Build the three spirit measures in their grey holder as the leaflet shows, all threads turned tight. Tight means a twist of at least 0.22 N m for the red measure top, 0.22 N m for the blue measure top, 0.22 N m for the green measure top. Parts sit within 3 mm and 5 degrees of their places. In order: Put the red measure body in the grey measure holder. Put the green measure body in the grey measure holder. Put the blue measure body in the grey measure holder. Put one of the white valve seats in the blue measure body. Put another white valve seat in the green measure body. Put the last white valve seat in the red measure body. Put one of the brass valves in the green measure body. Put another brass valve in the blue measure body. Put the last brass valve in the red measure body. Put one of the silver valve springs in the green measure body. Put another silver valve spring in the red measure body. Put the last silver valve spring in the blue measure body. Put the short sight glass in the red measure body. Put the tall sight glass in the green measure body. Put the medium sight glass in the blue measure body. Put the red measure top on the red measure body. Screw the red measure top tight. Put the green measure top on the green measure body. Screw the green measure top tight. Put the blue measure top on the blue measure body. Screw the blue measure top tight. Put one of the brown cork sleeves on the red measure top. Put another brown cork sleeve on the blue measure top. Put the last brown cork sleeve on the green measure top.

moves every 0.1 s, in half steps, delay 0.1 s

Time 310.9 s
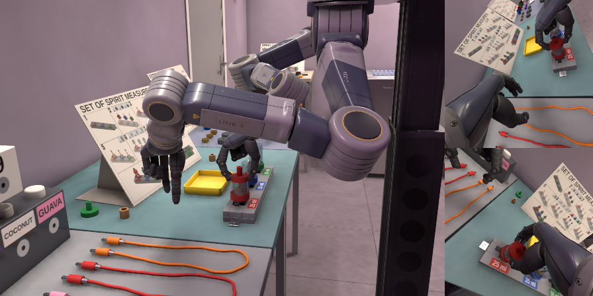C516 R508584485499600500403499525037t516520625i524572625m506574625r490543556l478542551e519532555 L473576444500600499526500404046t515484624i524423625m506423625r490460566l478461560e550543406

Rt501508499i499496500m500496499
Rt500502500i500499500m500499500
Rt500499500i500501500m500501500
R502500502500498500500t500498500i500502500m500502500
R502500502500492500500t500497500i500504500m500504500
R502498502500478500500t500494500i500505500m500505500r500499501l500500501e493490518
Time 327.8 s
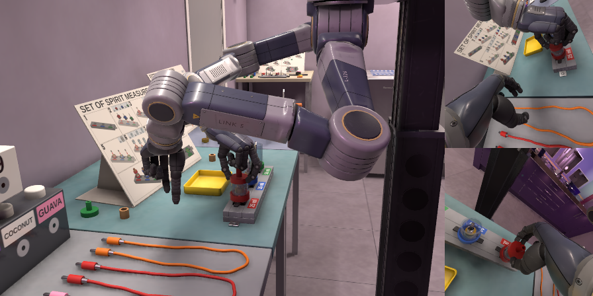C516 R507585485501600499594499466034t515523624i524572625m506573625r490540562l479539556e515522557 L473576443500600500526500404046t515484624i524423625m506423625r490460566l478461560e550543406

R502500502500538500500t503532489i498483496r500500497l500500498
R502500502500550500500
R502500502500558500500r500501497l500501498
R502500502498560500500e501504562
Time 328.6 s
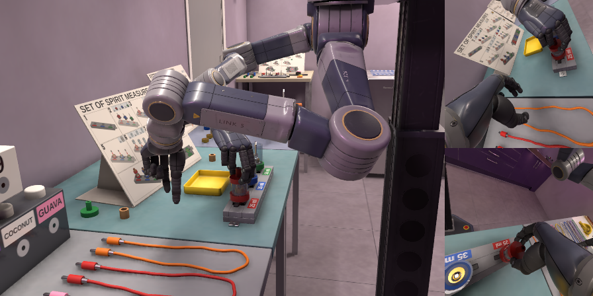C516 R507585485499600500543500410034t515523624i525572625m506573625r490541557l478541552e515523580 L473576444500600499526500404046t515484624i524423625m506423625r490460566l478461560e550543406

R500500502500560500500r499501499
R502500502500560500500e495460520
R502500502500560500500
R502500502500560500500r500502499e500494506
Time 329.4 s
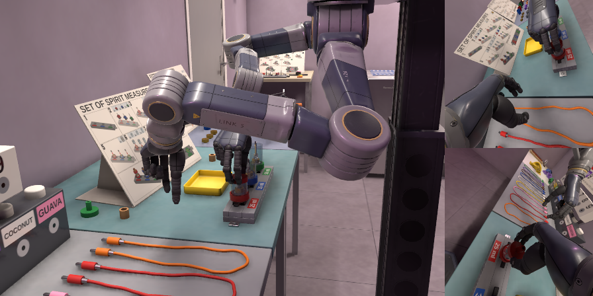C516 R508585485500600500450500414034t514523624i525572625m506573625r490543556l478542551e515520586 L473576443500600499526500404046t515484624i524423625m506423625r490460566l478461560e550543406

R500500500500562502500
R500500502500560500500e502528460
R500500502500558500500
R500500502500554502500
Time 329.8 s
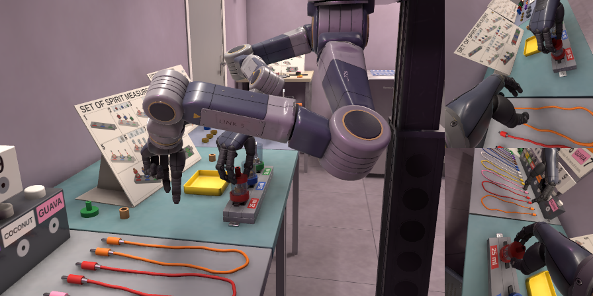C516 R508585485500600500420500440034t513523624i525571625m506573625r490543556l478542551e516526581 L473576444500600499526500404046t515484624i524423625m506423625r490460566l478461560e550543406

R502500502500548502500t507532489i497483495m500484494e502514454
R502500502502542502500
R500500504502538500500
R500500504500538500500t510532489
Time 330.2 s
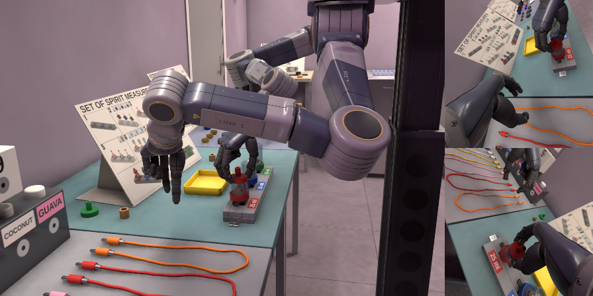C516 R508585485500600500404500471034t511523624i525571625m507573625r490543556l478542551e516529571 L473576443500600499526500404046t515484624i524423625m506423625r490460566l478461560e550543406

R502500504500538502500e504506462
R502500502500536502500e500494460
R502500502500536500500t512532489
R502500502500538500500
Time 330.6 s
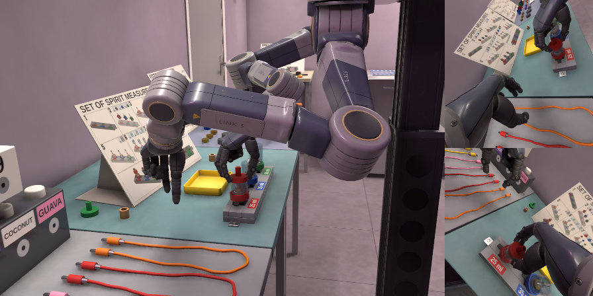C516 R508585485500600500400500502034t511523624i525571625m507573625r490543556l478542551e517531562 L473576443500600500526500404046t515484624i524423625m506423625r490460566l478461560e550543406

R502500504502536500500
R502500504502524500500t514532489i496484496m498483494e505500474
R502500504500514502500
R502500504500510502500
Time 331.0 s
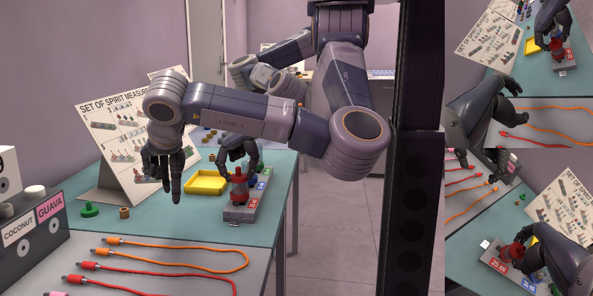C516 R507585485500600500402500519034t510523624i525571625m507573625r490543556l478542551e518532557 L473576443500600500526500404046t515484624i524423625m506423625r490460566l478461560e550543406

R502500504500508500500t515532489
R502500504500508500500
R502500504500508500500t516532489
hold
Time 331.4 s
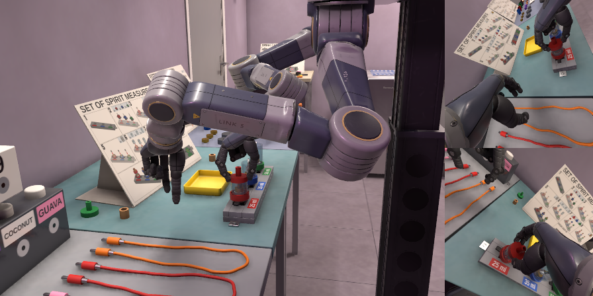C516 R507585485500600500403500523034t511523624i525571625m507573625r490543556l478542551e519532556 L473576443500600499526500404046t515484624i524423625m506423625r490460566l478461560e550543406

Rt517532489
hold
hold
Rt517532488i496484495m498484494
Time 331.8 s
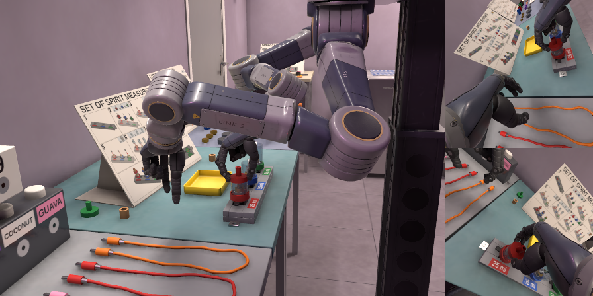C516 R507585485500600500403500523034t512523624i525571625m507573625r490543556l478542551e519532556 L473576443500600500526500404046t515484624i524423625m506423625r490460566l478461560e550543406

hold
Rt512523493i497488497m499488496
Rt503507499i499496499m500497499
Rt499499500i500501500m501501500
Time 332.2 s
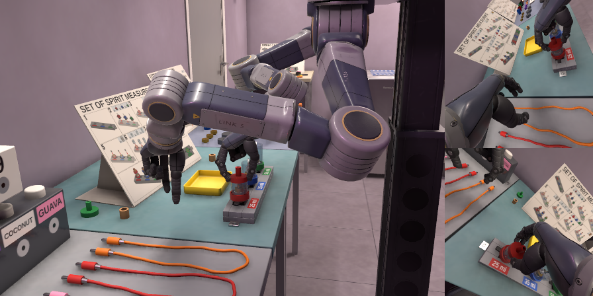C516 R507585485500600500403500524035t513522624i525571625m507573625r490543556l478542551e519532556 L473576443500600500526500404046t515484624i524423625m506423625r490460566l478461560e550543406

Rt499498500i500502500m500502500
Rt500497500i500504500m500503500
Rt501496500i500505500m500504500
Rt502491500i499509500m500507500r500499502l500499501
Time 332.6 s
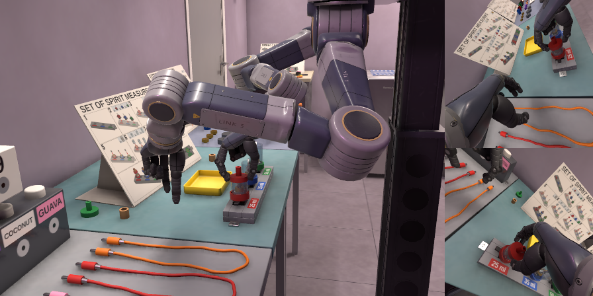C516 R507585486500600500403500525042t512518624i525575625m507577625r490543556l478542551e519532555 L473576444500600499526500404046t515484624i524423625m506423625r490460566l478461560e550543406

Rt502493500i499506500m500504500r500498506l500498505
Rt502496500i499503500m499502500r500498504l500499504
Rt501500500r500498506l501499506
Rt501501500r500499505
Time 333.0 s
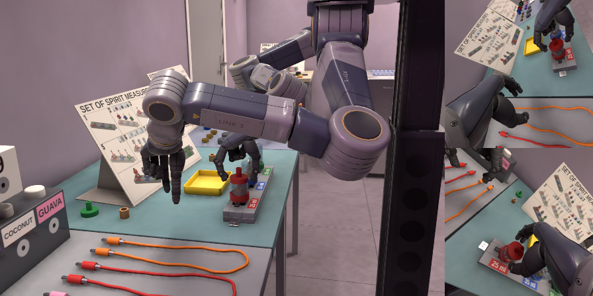C516 R507585485500600500403500525053t514512624i524581625m506581625r490541561l478540555e519532555 L473576444500600499526500404046t515484624i524423625m506423625r490460566l478461560e550543406

Rr500499505l501499504
Rr500500502l500500502
Rr500500501
Rr500500501
R502494502 L500498504t500505500i500495500m500495500
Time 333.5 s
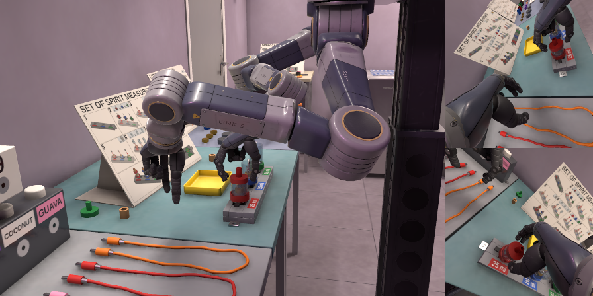C516 R507585485500600500403500525053t515513624i524580625m506581625r490540565l478539559e519532555 L473576444500600499526500404046t515484624i524423625m506423625r490460566l478461560e550543406

R502478502 L489496513500496500500
R502462502 L475498523502494500500
R502454504 L460502534502492502500
R501456510500496500500e490476507 L446508545500488502500
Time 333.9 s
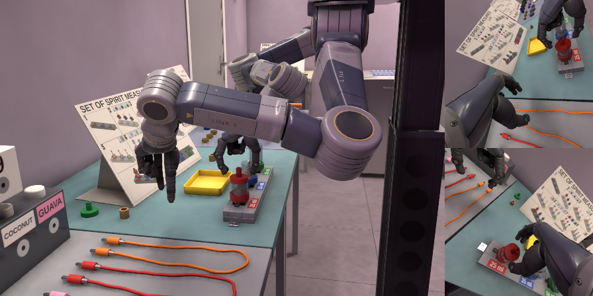C516 R507578485500600500403500525053t515513624i524580625m506581625r490540566l478539559e518530555 L467576448500600501530501405055t514488624i524418625m506418625r490460566l478461560e545544407

R498468530500490500500 L435512553498484500500
R497480550500484500500 L427514560500482500500e435494519
R494488570500478500500 L423514564500480502500e435494523
R490490587500474500500 L423514564500478502500e433494529
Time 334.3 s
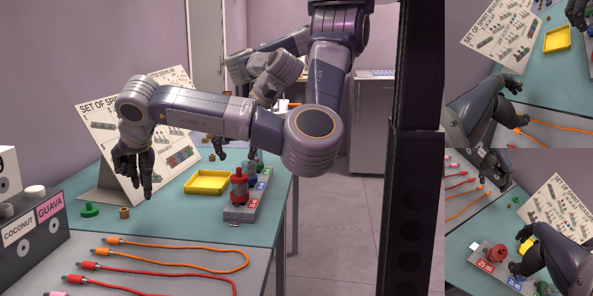C516 R506573493500600500401500515053t515513624i524580625m506581625r490540566l478539559e516528563 L453579459501600500541500409055t514489624i524418625m506418625r490460566l478461560e534543410

R491490599500472500500 L423514564500478502500e434492535
R491490603500472500500 L423514562500478502500e434490541
R493492602500474500500 L423514562500478502500e434490545
R495492604502476500500e553478635 L423516562500478502500e435488551
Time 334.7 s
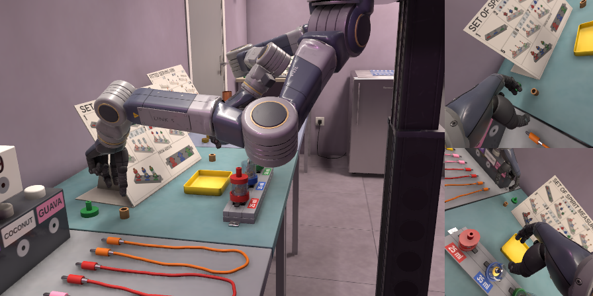C516 R504571518500600500400500492053t515513624i524580625m506581625r490540566l478539559e520525598 L433584475501600500557500418055t514489624i524418625m506418625r490460566l478461560e516540420

R495492604502478500500e569474633 L425516560500480502500e437484555
R497492604500482500500e587474628 L427516558498482502500
R499492604500484500500e600472615 L436516549498484502500
R499492606500486500500e613468602 L450518541500488504500
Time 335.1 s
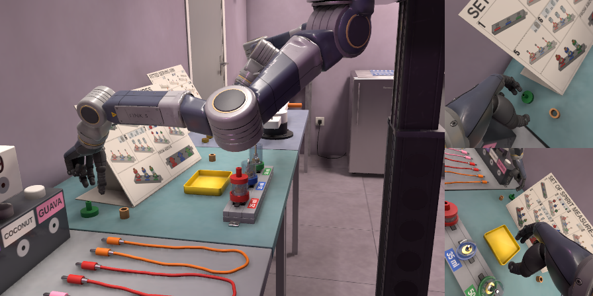C516 R503570538499600500402500478053t515513624i524580625m506581625r490540566l478539559e533520619 L419588486501600500567499425055t514489624i524418625m506418625r490460566l478461560e505537430

R503494606500490500500e621468586 L469522526500490504500
R507494604500492500500e626466572 L485522513500494502500
R511490602500492500500e627456556 L494516502
R515486603500494500500 L500506500
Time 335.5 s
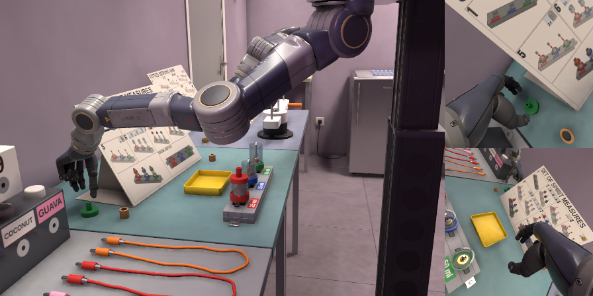C516 R503568561499600500405499470053t515513624i524580625m506581625r490540566l478539559e560513639 L412592491500600500571500430055t514489624i524418625m506418625r490460566l478461560e500536439

R519484601500496498500 L502502498
R523482599500496498500
R527480599500496500500
R531482593e600458489
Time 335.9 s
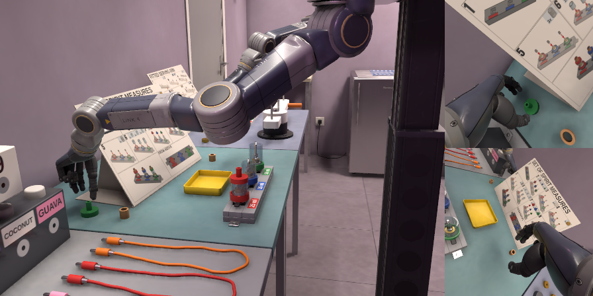C516 R508564584500600500406500467053t515513624i524580625m506581625r490540566l478539559e587502645 L412593491500600500571500430055t514489624i524418625m506418625r490460566l478461560e500537440

R530486581500498500500
R525492567
R518502547 L502500500
R511510527
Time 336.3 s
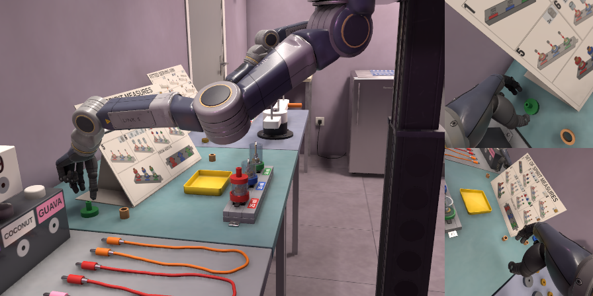C516 R514562602499600500406499466053t515513624i524580625m506581625r490540566l478539559e609498641 L412593491500600500571500430055t514489624i524418625m506418625r490460566l478461560e500537440

R507508512
hold
hold
hold
hold
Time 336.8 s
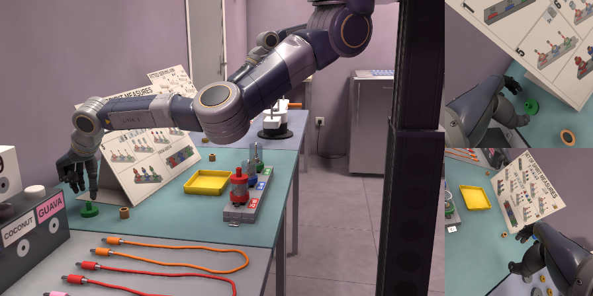C516 R514564603500600500406500466053t515513624i524580625m506581625r490540566l478539559e611499641 L412593491500600500571500430055t514489624i524418625m506418625r490460566l478461560e500537440

hold
R502500496 L502498498
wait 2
L504500498
L504504498
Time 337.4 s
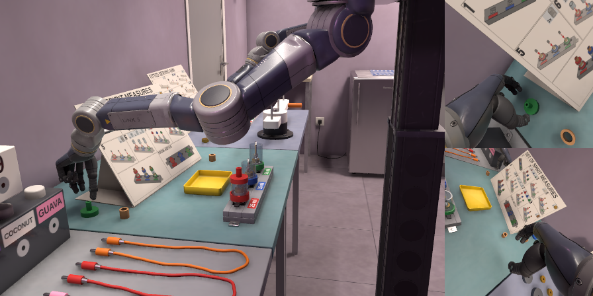C516 R514564603500600500406500465053t515513624i524580625m506581625r490540566l478539559e610499641 L412593491500600500571500430055t514489624i524418625m506418625r490460566l478461560e500537440

L504512498500498500500
L504524500
L504532500
L504530498
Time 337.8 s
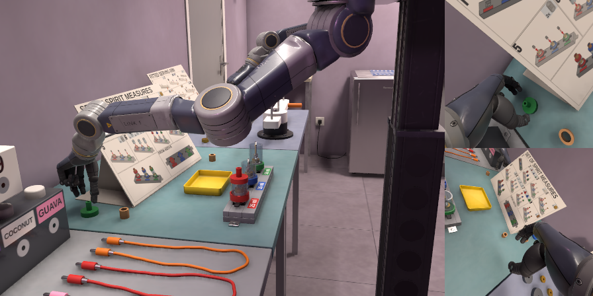C516 R514564603500600500406500465053t515513624i524580625m506581625r490540566l478539559e610499641 L412596491500600500572500430055t514489624i524418625m506418625r490460566l478461560e500538440

L502526500
L502524500
L502520500
L502512498
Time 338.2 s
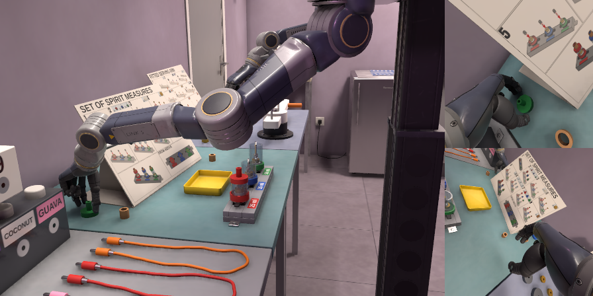C516 R514564603500600500406500465053t515513624i524580625m506581625r490540566l478539559e610499641 L413603491500600500572500430055t514489624i524418625m506418625r490460566l478461560e501540442

L502506500
hold
hold
Lt501494500i500504500m500504500
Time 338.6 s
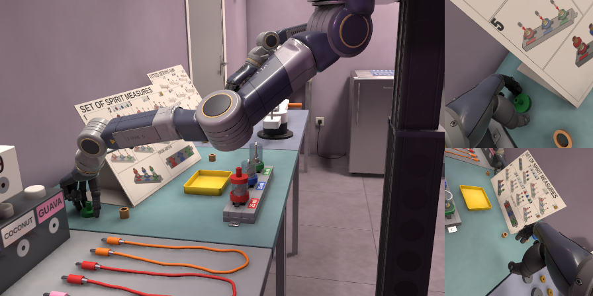C516 R514564603500600500406500465053t515513624i524580625m506581625r490540566l478539559e610499641 L413605491500600500572500430055t514489624i524418625m506418625r490460566l478461560e501541443

Li500505500
Lt500494500i500505500m500504500
Lt500496500i500505500m500504500
Lt500496500i500505500m500504500
Li500505500m500504500
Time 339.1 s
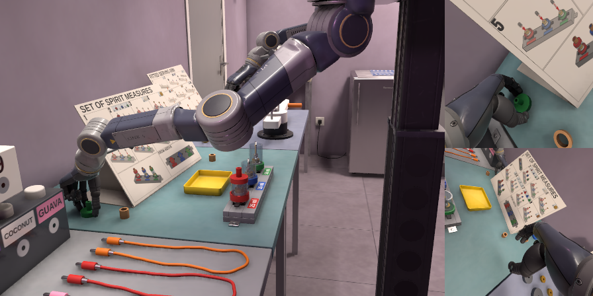C516 R514564603500600500406500465053t515513624i524580625m506581625r490540566l478539559e610499641 L412605491500600500572500430044t515482624i524423625m506423625r490460566l478461560e501541443

Lt500496500i500505500m500504500
Lt500501500i500499500m500504500
Li500499500m500504500
Lt500496500i500502500m500501500
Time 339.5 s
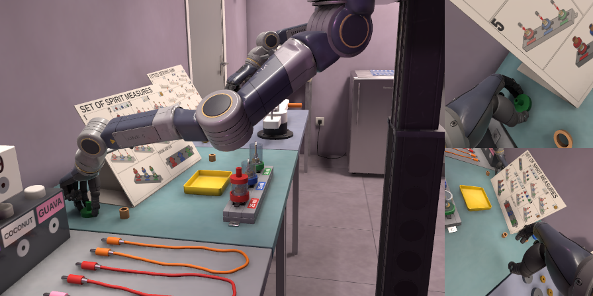C516 R514564603500600500406500465053t515513624i524580625m506581625r490540566l478539559e610499641 L412605491500600500572500430040t515482625i524426625m506427625r490460566l478461560e501541443

Lt501488498i499506499m500502499r500499498l501499498
Lt501482496i499509498m500504498r500500497
Lm500506498l501499497
L502494498t501484497i499510498m500508498r500500497
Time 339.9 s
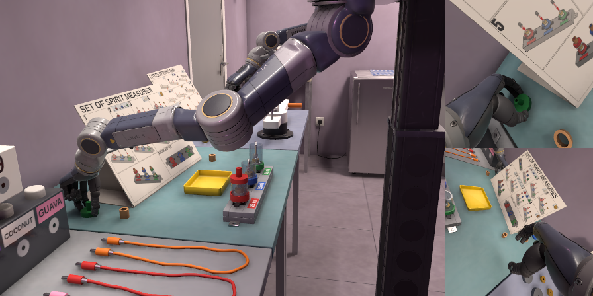C516 R514564603500600500406500465053t515513624i524580625m506581625r490540566l478539559e610499641 L412605491500600500572500430037t515479624i524427625m506427625r490459565l479460558e501541443

L502486498t501485497r500500497l500500498
L502476498r500500497l500500498
L504472500r500500497l500500498
L504472500
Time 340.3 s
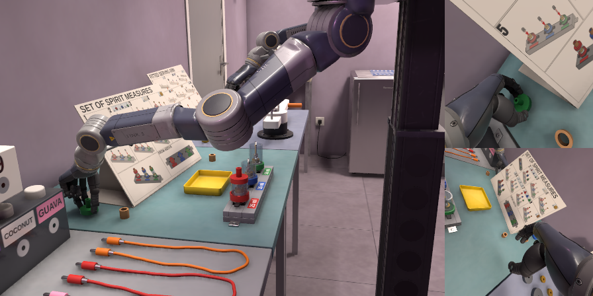C516 R514564603500600500406500465053t515513624i524580625m506581625r490540566l478539559e610499641 L412602491500600500572500430036t515479624i524428625m506428625r490460561l479460556e501540442

L502476498i499509499r500499497l500499498
L502486498
hold
Li499509498r500499498l500499498
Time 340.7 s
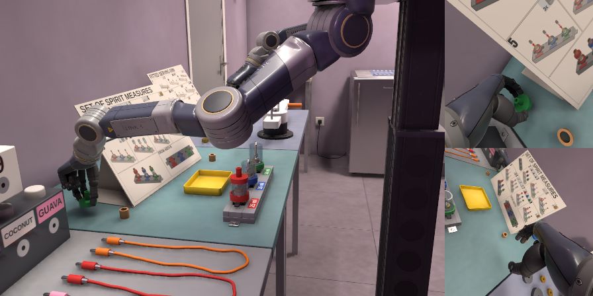C516 R514564603500600500406500465053t515513624i524580625m506581625r490540566l478539559e610499641 L413598491500600500572500430036t515479624i524427626m506428625r490459558l478459553e501539441

hold
L506498500
L518490495r499499499
L535482486500502500500e518502465
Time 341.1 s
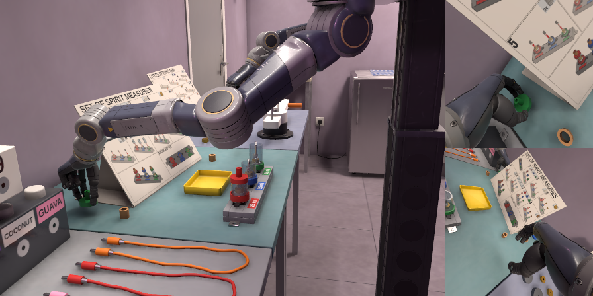C516 R514564603500600500406500465053t515513624i524580625m506581625r490540566l478539559e610499641 L413597491500600500572500430036t515480624i524428626m506428625r490458556l478458551e502540439

R502498498 L555476481500504500500
L573472482500504498500
L587470488500508498500
L598472495500512500500e557516449
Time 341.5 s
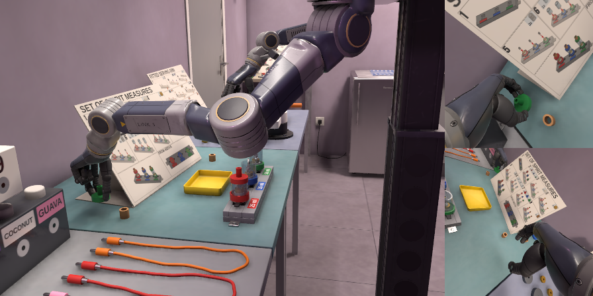C516 R514564603500600500406500465053t515513624i524580625m506581625r490540566l478539559e610499641 L426592487500600500570500428036t515480624i524428625m506428625r490458556l478458551e512543427

L599474509500514500500e552514459
L597474525500518498500e541514474
L594476541500522498500e527510485
L591480551500524498500e518508491
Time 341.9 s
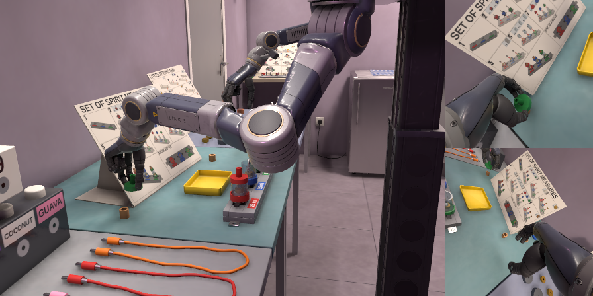C516 R514564603500600500406500465053t515513624i524580625m506581625r490540566l478539559e610499641 L448586491499600500560500420036t515480624i524428625m506428625r490458556l478458551e522546420

L589482556500526498500e510506497
L587484558500530498500e502504502
L587484556500532498500e496502504
L587484556500534498500e490500507
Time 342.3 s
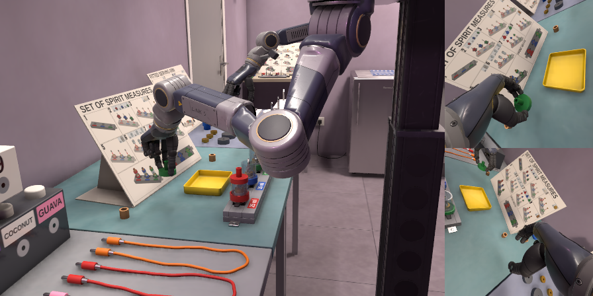C516 R514564603500600500406500465053t515513624i524580625m506581625r490540566l478539559e610499641 L467582503499600500542500409036t515480624i524428625m506428625r490458556l478458551e523547420

L587482556500534498500e485498511
L587480556502532498500e481498515
L587478556502532500500
L585478558500530500500
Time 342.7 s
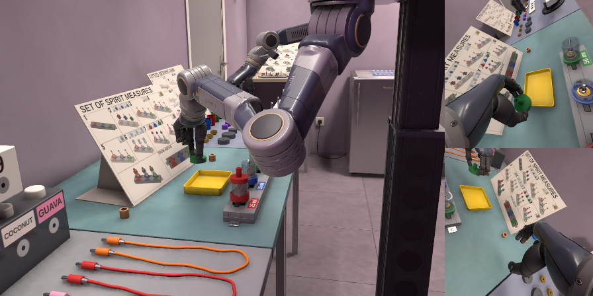C516 R514564603500600500406500465053t515513624i524580625m506581625r490540566l478539559e610499641 L486578516500600500518500402036t515480624i524428625m506428625r490458556l478458551e520547423

L585476558500528498500
L585476558500526498500
L583478556500524500500
L579480554502520500500e459492552
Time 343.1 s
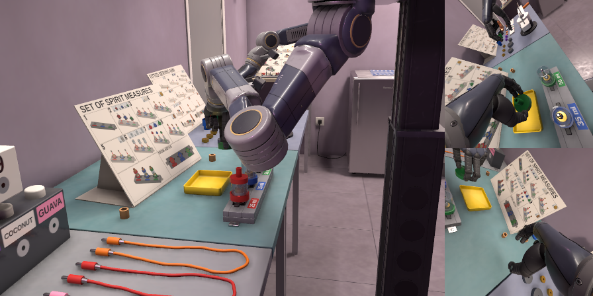C516 R514564603500600500406500465053t515513624i524580625m506581625r490540566l478539559e610499641 L505573529500600499497499400036t515480624i524428625m506428625r490458556l478458551e511546432

L573484550502516500500
L562492541500514500500
L544500530500510500500
L529508519502506500500
